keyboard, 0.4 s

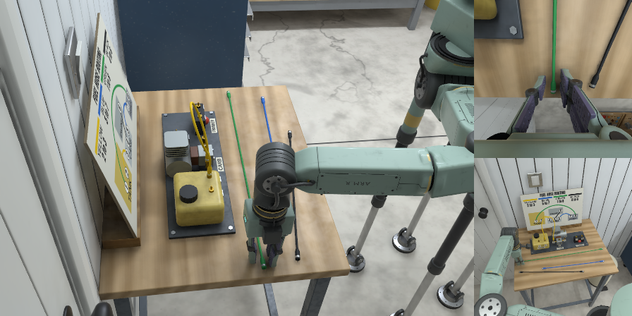R 95 827 562, 0 100 0, 99 0 15, 26. Base. Camera 845, 4 70 71, 100 -5 0

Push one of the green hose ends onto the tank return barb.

> x26
